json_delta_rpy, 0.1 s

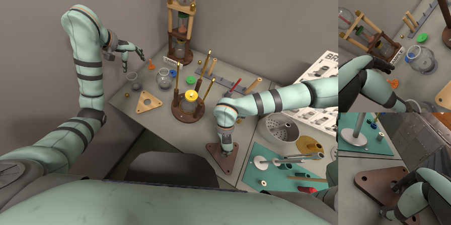R 239 -226 792, 1 -14 -99, -100 -9 0, 22, tips 13 16 104, 13 63 105, 5 37 62. L 531 185 972, 0 0 -100, -77 64 0, 81, tips 13 10 103, 18 -89 104, 3 -90 105. Base. Head 4 55. Camera 142 5 1320, 43 4 -90, 7 -100 -1

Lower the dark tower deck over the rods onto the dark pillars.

{"right": {"position": {"x": -0.4, "y": -0.4, "z": -0.5}, "grip": 0.19, "index": {"index_x": 0.0, "index_y": -1.2, "index_z": 0.1}}}
